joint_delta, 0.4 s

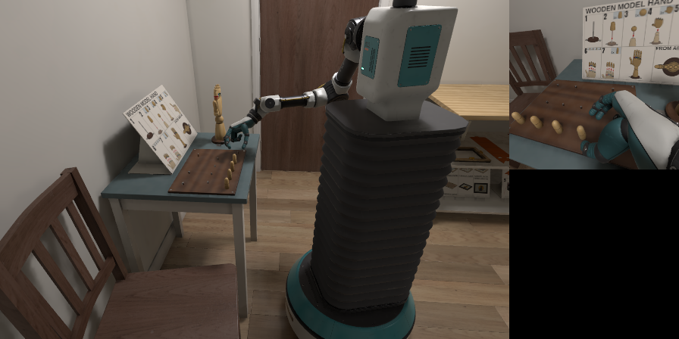R joints -7 38 101 61 -40 26, 456 -321 799, 19 64 -75, 96 -28 0, 47, tips 15 16 124, 24 77 125, 6 78 125, -10 40 66, -22 39 60. Torso joints 357. Base. Camera 537 874 1366, -11 -86 -50, -99 14 -2

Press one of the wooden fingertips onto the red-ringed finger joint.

R529439457480486452489t500506500i500493500m500493500l500500500 B500500500
